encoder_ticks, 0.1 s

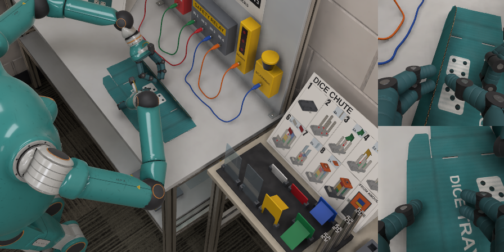R joints 58 33 -41 105 65 -67 68, 463 50 23, 12 67 -73, 99 -11 6, 49, tips 0 -34 145, 12 33 147, -12 32 146. L joints 81 55 -66 85 110 -48 45, 577 61 56, 13 -68 -72, -98 -20 1, 11, tips 0 14 142, 12 -14 145, -12 -15 146. Torso joints 442. Base. Camera -88 -1018 1527, 35 46 -81, 82 -58 3
2711,2428,1581,3247,2793,1284,2816,49,0,-34,145,12,33,147,-12,32,146,2970,2673,1301,3010,3302,1497,2563,11,0,14,142,12,-14,145,-12,-15,146,442,0,0,2048

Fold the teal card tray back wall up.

2710,2419,1574,3211,2808,1282,2801,60,0,-33,145,12,34,147,-12,52,149,2934,2700,1312,3056,3301,1516,2541,26,0,21,146,12,-20,146,-12,-25,148,440,0,0,2048
